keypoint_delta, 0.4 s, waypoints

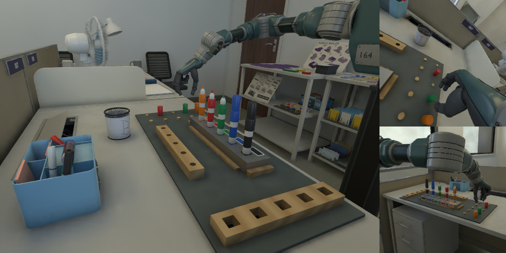R -9 203 912, 1 100 0, -99 1 -15, 36, tips 15 22 125, 24 73 125, 6 72 125, -10 40 66, -21 39 59. Base. Camera 304, 1 36 93, 100 -3 0

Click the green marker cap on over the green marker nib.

R500558502501500500493499498t500500500i500500501m500501501r500500499l500500500 B500500500
